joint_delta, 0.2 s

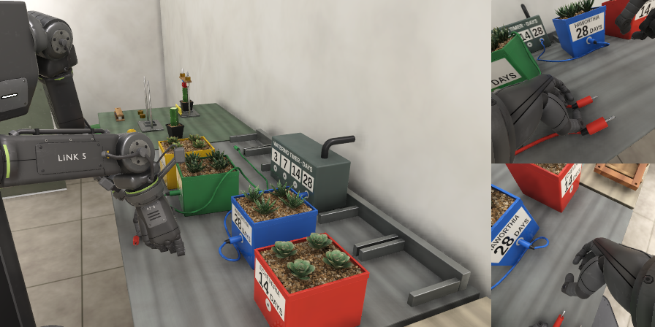R joints 75 17 -98 88 60 -65 135, 518 50 889, -11 61 -79, 62 -58 -53, 11, tips 14 23 91, 15 56 91, 5 37 63, -8 34 55, -18 33 50. L joints -12 16 -28 122 -22 -70 84, 409 122 818, 28 -34 -90, -77 -64 0, 11, tips 15 -23 90, 15 -56 92, 6 -37 62, -8 -34 55, -17 -33 50. Torso joints 773. Base. Camera 871 -468 1300, -36 85 -38, 92 39 1

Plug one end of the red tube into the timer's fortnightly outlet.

R500500500500500500500501t500499500i500500500m500500500r500500499l500500500 L500500500499499501501499t500500500i500500500m500500499r500500500l499500500 B500500500
